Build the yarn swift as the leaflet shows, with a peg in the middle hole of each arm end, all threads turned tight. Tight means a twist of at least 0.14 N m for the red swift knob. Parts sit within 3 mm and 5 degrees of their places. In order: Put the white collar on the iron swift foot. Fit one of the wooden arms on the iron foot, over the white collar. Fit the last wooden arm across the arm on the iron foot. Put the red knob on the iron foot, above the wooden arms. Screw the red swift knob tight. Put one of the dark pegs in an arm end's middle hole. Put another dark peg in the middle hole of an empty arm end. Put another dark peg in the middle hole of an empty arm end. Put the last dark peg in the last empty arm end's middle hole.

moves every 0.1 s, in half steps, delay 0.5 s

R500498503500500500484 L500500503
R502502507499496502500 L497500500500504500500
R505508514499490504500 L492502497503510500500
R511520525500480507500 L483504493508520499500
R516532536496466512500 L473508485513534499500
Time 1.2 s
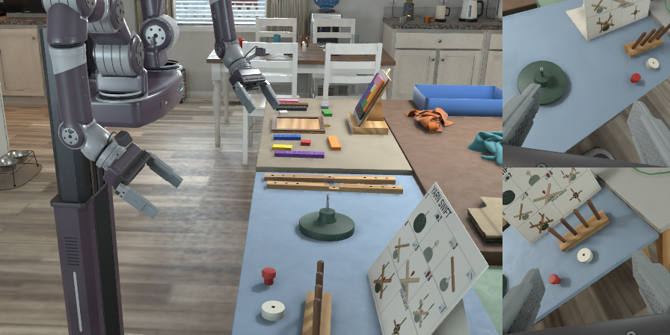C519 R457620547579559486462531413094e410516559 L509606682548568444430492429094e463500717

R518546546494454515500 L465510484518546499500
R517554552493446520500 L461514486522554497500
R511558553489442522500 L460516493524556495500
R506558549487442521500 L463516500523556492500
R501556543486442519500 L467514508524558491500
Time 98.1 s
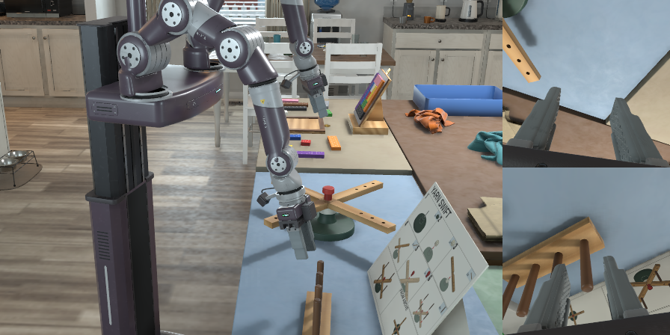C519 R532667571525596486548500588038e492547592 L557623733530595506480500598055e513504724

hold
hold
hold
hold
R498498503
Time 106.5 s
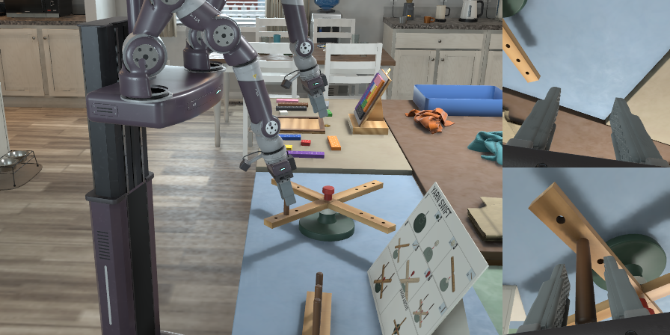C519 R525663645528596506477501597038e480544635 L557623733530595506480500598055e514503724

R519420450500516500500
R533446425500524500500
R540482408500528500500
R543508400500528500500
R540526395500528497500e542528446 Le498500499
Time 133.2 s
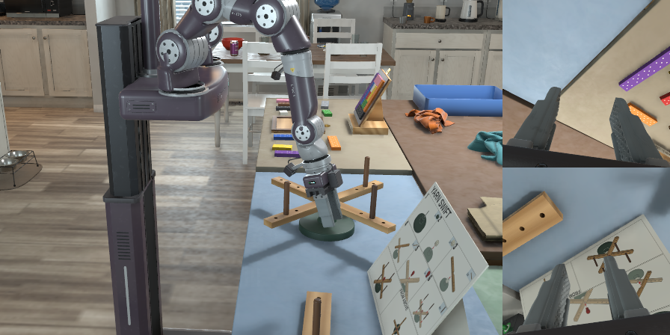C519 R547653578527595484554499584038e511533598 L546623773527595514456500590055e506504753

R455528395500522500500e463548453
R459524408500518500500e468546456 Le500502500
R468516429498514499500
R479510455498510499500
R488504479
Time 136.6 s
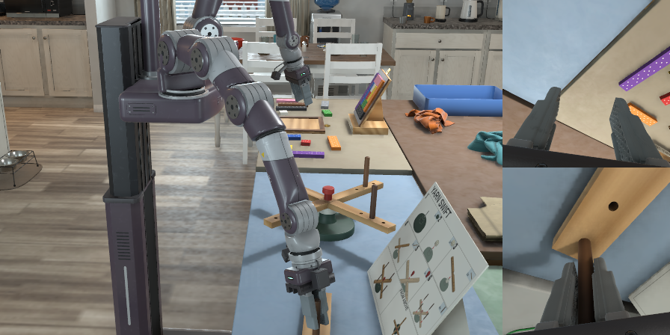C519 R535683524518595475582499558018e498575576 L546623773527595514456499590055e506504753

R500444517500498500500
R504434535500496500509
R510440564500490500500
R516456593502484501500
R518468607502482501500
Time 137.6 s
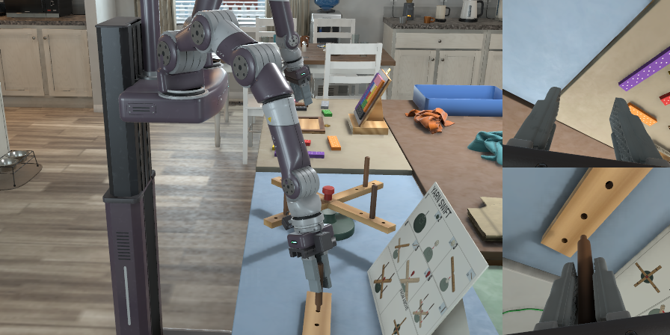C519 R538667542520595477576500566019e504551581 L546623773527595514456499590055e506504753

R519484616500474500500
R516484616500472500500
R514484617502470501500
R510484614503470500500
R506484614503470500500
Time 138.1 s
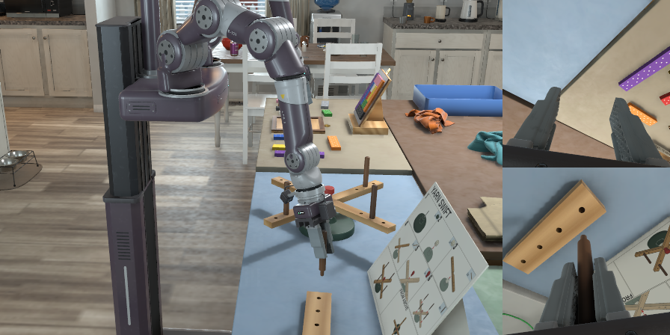C519 R543662570525595481561500579019e511540594 L546623773527595514456499590055e505504753

R503484614503468500500
R502484616503468500500
R499484616500468500500
R496484614500466500500
R493482614503464500500
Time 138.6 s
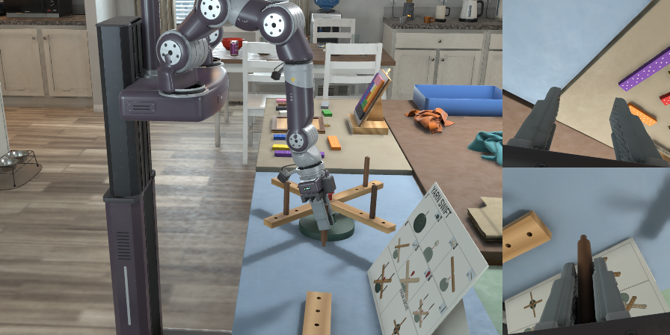C519 R546658599528595488539500592019e517534611 L546623773527595514456499590055e505504753

R489482613503464500500
R486484614502464501500
R482484613502462501500
R480484615503462500500
R477484612503462500500
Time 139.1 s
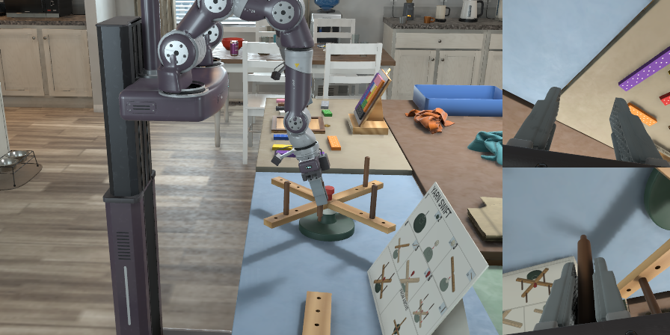C519 R546654628531595496511501599019e520529630 L546623774527595514456500590055e505504753

R476482611502462501500
R476484611502462501500
R473486611502464501500
R473488611503464500500
R473492611503464500500
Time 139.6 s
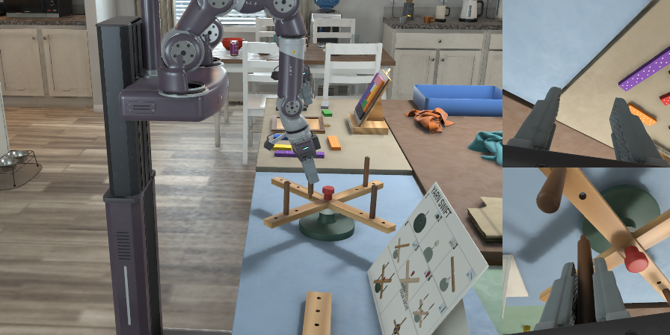C519 R542650656530595506479501598019e516525651 L546623774527595514456500590055e505504753

R473502611502466501500
R474512607502468501500
R477530589502474501500
R483544567501482498500
R489546539501490498500
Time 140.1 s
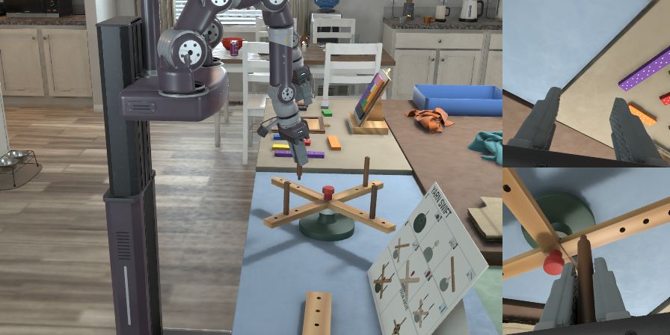C519 R535647684527595515449500586019e509523669 L546623774527595514456500590055e505504753

R495536514
R497520500502498501500
R497506498
hold
hold
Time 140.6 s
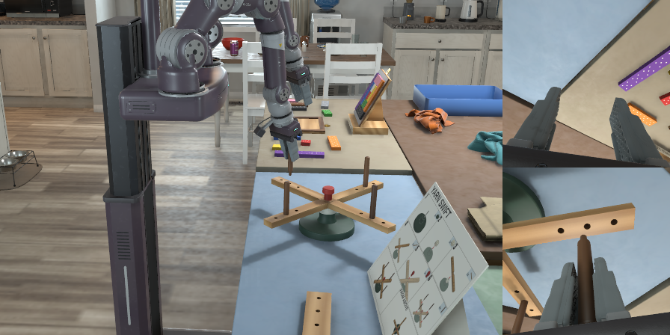C519 R531655704523595520433501575019e505531682 L546623774527595514456500590055e505504753

hold
hold
hold
R498500496
hold
hold
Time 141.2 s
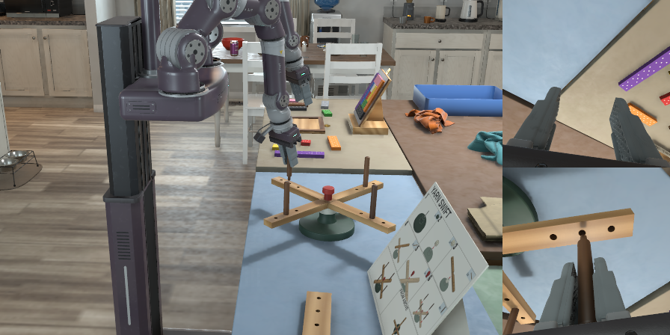C519 R531657705522595520433500574019e506534682 L546623774527595514456500590055e505504753

hold
R500504497
R501508496
R501508496
R500506497
R498508499
R498510499
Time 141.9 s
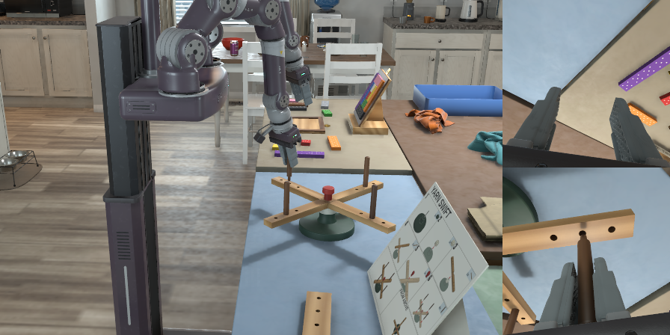C519 R531658705522595520433500574019e506535682 L546623774527595514456500590055e505504753

R498510499
R498510499
R497510498
R497510498
hold
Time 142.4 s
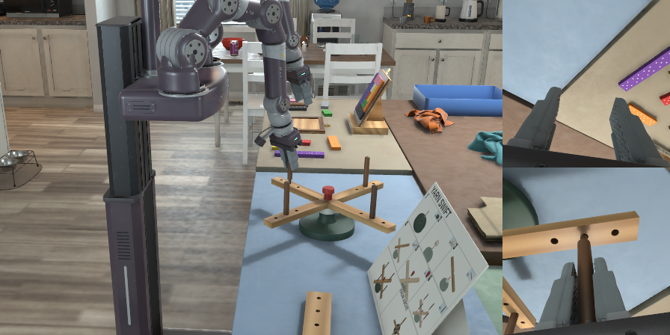C519 R531661704522595520433500574019e507537682 L546623774527595514456500590055e505504753

R498502499
hold
hold
hold
R498498499500500500519
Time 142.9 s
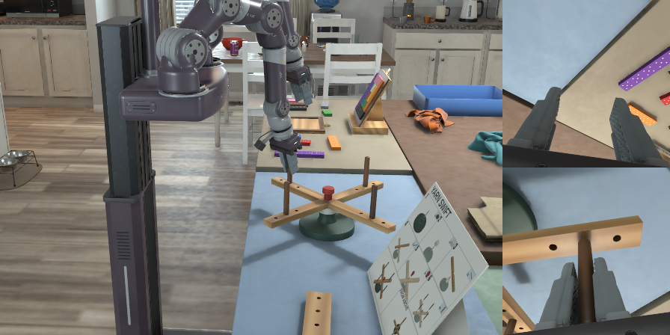C519 R531664704522595520433500574019e507540683 L546623774527595514456500590055e505504753

hold
hold
hold
R497488498
R497472498
R498448496
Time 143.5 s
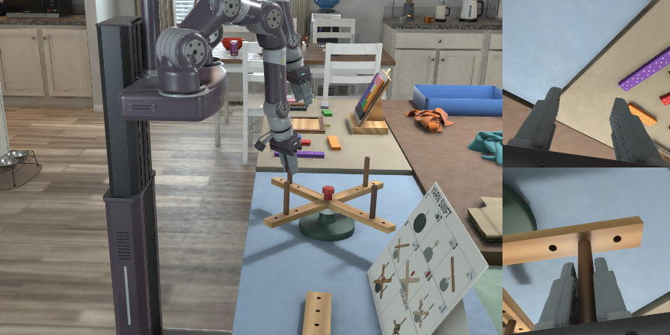C519 R531664704522595520433500574038e507540683 L546623774527595514456500590055e505504753

R498424493
R500406483500504500500
R504396468500508500500
R506398448500514500532
R510410428500520500500
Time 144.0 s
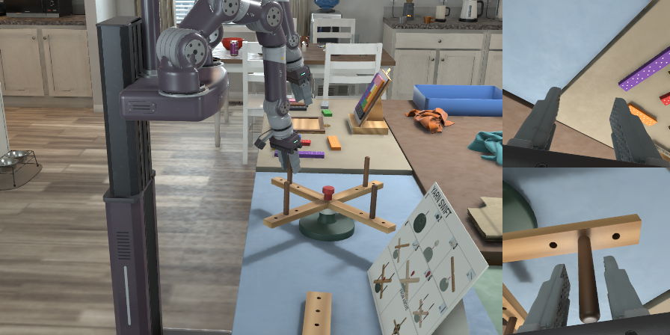C519 R531660704522595520433500574038e506535682 L546623774527595514456500590055e505504753

R514428413500524500500
R515448409500526500500
R514466421498524499500
R509480440498518499500
R506490462498512499500
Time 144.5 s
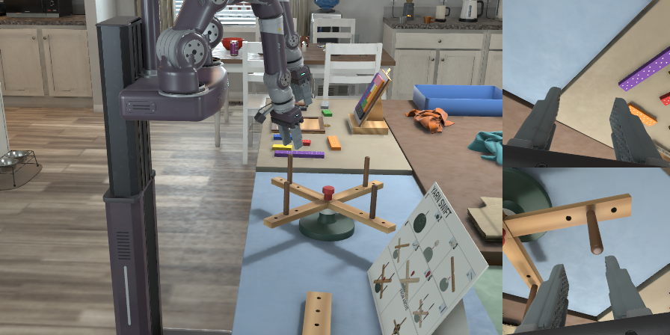C519 R532636697524595519438500579069e501512671 L546623774527595514456500590055e505504753

R501496481
hold
R500498497500500500500
hold
hold
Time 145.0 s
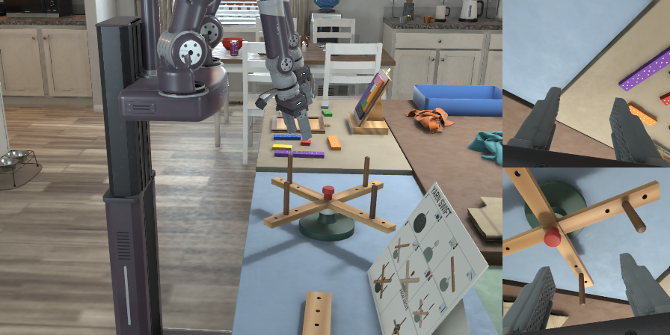C519 R536626679527595515454500589070e500504659 L546623774527595514456500590055e505504753

R497500498
hold
hold
hold
hold
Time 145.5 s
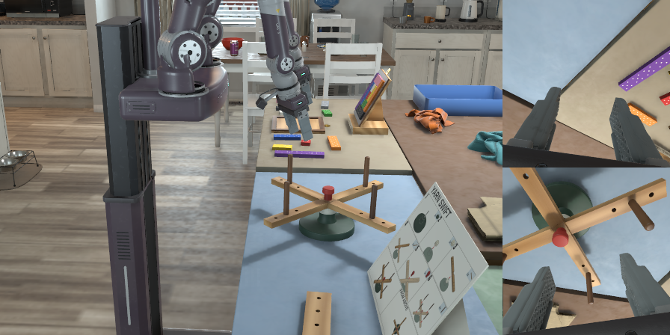C519 R536626678528595514455500589070e500504659 L546623774527595514456500590055e505504753

hold
hold
hold
hold
hold
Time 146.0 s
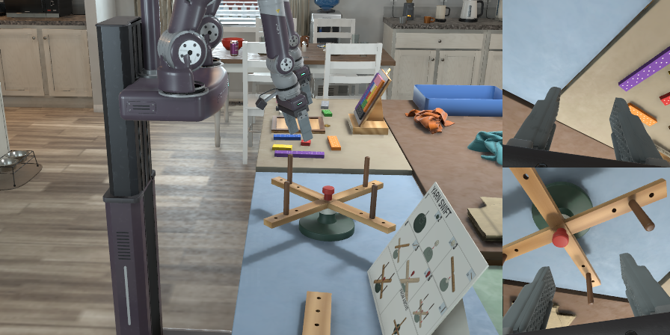C519 R536626678528595514455500589070e500504659 L546623774527595514456500590055e505504753

hold
hold
hold
hold
hold
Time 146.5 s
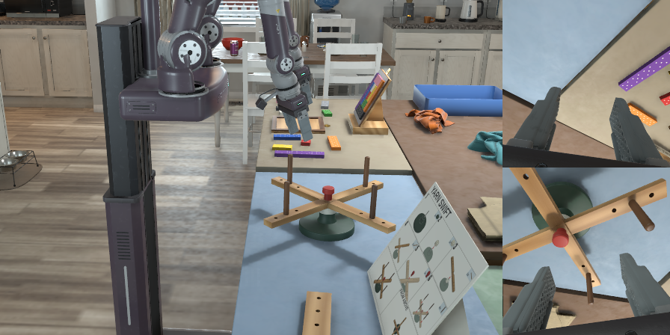C519 R536626678528595514455500589070e500504659 L546623774527595514456500590055e505504753

done
